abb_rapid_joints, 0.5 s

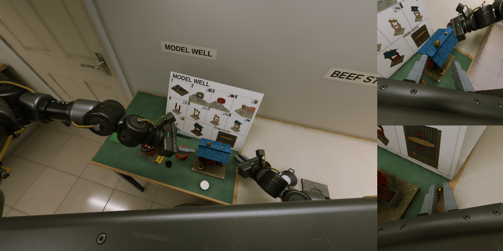R joints 5 54 -73 120 35 -38 -143, 392 -257 19, 75 24 -62, 30 -95 0, 14. L joints 77 32 -106 129 -22 -21 -103, 374 -20 210, 6 -79 -60, -100 -8 0, 50. Torso joints 874. Base. Camera 121 -4 708, 56 -3 -83, -5 -100 0
T_ROB_R: MoveAbsJ [5.5,54.0,-73.2,119.7,35.1,-37.5,-143.2], vmax, fine, tool0;
T_ROB_R: g_MoveTo 13.8;
T_ROB_L: MoveAbsJ [77.3,32.1,-105.8,128.9,-21.5,-21.5,-102.9], vmax, fine, tool0;
T_ROB_L: g_MoveTo 49.7;
Set_torso [874.4];
Set_base [0.0,0.0,0.0];

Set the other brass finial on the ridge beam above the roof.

T_ROB_R: MoveAbsJ [12.6,65.9,-73.1,130.4,19.9,-36.3,-135.4], vmax, fine, tool0;
T_ROB_R: g_MoveTo 1.3;
T_ROB_L: MoveAbsJ [77.3,32.1,-105.8,128.8,-21.5,-21.4,-102.9], vmax, fine, tool0;
Set_base [0.1,0.0,0.0];
